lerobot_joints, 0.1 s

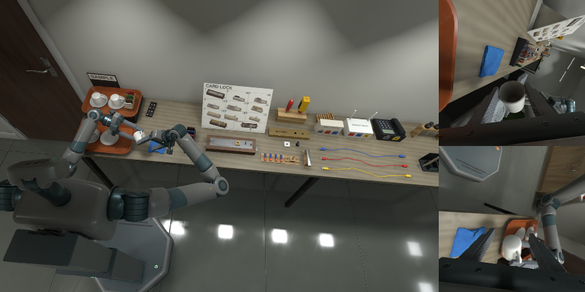R joints 34 49 -26 126 -85 80 -128, 474 -153 170, 2 73 -68, -9 68 73, 85. L joints 34 8 -25 94 86 -87 -113, 558 -85 134, -19 -91 -37, 45 -41 79, 64. Torso joints 701. Base. Camera -195 -528 1427, 49 -2 -87, 7 -100 6
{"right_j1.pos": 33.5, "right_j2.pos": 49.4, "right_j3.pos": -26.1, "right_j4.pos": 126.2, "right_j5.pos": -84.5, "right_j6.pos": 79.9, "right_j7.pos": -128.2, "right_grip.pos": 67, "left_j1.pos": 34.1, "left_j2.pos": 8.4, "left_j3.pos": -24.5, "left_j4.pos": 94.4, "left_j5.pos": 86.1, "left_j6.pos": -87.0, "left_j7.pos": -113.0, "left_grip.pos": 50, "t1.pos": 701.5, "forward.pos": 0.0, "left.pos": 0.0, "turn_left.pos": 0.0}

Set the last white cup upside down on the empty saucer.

{"right_j1.pos": 34.7, "right_j2.pos": 48.1, "right_j3.pos": -27.5, "right_j4.pos": 127.8, "right_j5.pos": -88.5, "right_j6.pos": 80.1, "right_j7.pos": -130.6, "right_grip.pos": 67, "left_j1.pos": 33.6, "left_j2.pos": 8.3, "left_j3.pos": -24.1, "left_j4.pos": 94.4, "left_j5.pos": 86.9, "left_j6.pos": -86.9, "left_j7.pos": -112.5, "left_grip.pos": 42, "t1.pos": 701.5, "forward.pos": 0.0, "left.pos": 0.0, "turn_left.pos": 0.0}
